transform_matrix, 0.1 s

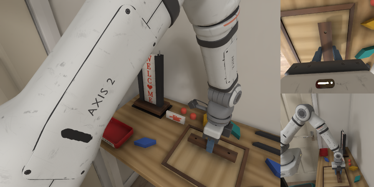R 544 -161 47, 0 0 -100, 100 -10 0, 35. Base. Camera 113 -180 526, 68 49 -54, 54 -84 -8
matrix: 0.097 0.995 0.003 0.544 0.995 -0.097 -0.003 -0.161 -0.003 0.003 -1.000 0.047; gripper: 0.035
base: 0.000 0.000 0.000

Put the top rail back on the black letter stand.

matrix: 0.097 0.995 0.003 0.548 0.995 -0.097 -0.002 -0.148 -0.002 0.003 -1.000 0.091; gripper: 0.000
